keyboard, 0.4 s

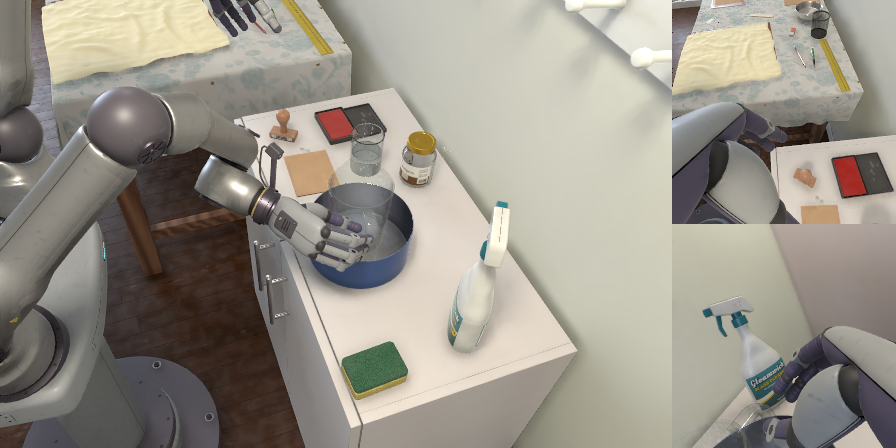R 64 757 643, 86 46 21, 33 -20 -92, 26, tips 16 30 137, 24 72 137, 5 73 138, -14 74 134. L -123 567 991, 53 85 -5, 51 -37 -78, 106, tips 17 12 136, 28 -115 137, 6 -116 138, -18 -116 134. Camera 887, 2 75 66, 100 -3 0

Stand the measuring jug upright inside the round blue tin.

R> a51 r27 s21 x1
